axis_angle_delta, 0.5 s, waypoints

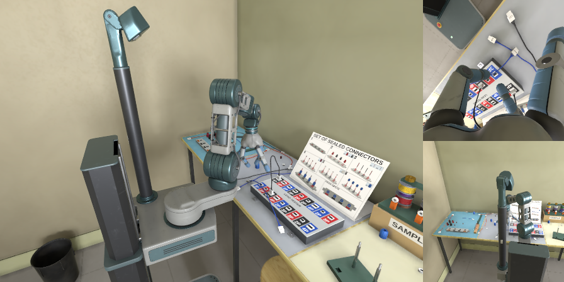R 459 183 163, 0 -9 -100, 100 5 -1, 26, tips 0 -23 157, 124 0 138, 0 22 157, -124 0 138. Base. Camera -63 -686 731, 31 86 -40, 93 -36 -5

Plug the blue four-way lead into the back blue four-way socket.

position: 1.2 5.8 -7.1; rotation: -0.89 -0.18 0.41 4.3; gripper: 2.8; thumb: 0.0 -0.1 0.0; index: 0.0 0.0 0.0; middle: 0.0 0.1 0.0; ring: 0.0 0.0 0.0
base: 0.0 0.0 0.0
